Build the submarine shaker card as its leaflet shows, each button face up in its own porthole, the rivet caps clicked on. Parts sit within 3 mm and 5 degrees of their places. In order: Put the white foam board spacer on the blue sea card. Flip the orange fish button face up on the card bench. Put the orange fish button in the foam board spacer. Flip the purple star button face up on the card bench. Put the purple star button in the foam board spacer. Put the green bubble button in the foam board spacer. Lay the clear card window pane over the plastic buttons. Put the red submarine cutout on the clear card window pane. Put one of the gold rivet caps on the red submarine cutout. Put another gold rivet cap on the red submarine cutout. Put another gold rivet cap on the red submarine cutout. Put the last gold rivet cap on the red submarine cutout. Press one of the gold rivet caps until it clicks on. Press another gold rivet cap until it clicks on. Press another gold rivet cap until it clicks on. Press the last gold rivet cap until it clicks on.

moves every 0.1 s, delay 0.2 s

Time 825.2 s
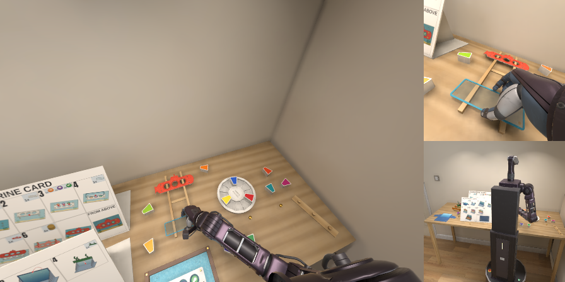C545 R470675304457589485466500594029t513511605i513567606m505537562r492534556l482533550e553629252

Rt500504500i500494500
Rt499505500i500493500
Rt500505499i501493499r500500499
Rt500511498i501488497m500500497r500500498l500500498
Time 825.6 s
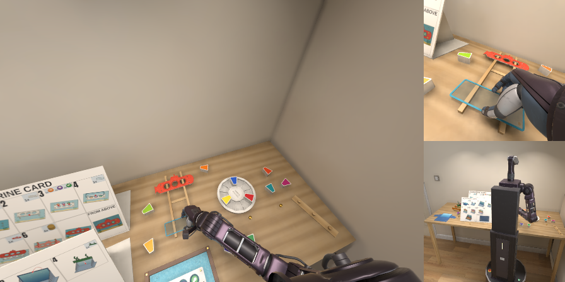C545 R470675305457589485466500594023t513514605i513562606m505537562r492534556l482533550e553629252

Rt501517496i502484495r500500497l501500498
Rt500512498i501489497
Rt500508499i501493499m500500497r500500498l501500498
Rr500500498
Rm500500497r500500498l500500498
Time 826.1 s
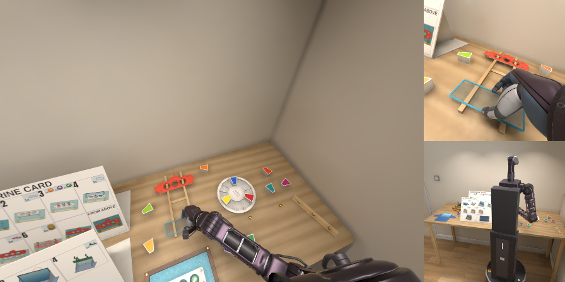C545 R470675304457589485466500594023t513513605i513561606m505537559r492534553l483533548e553629252

Rm500500497r500500498l500500498
R500495497
R500485492
R501478484i500492498r499501499l500501499
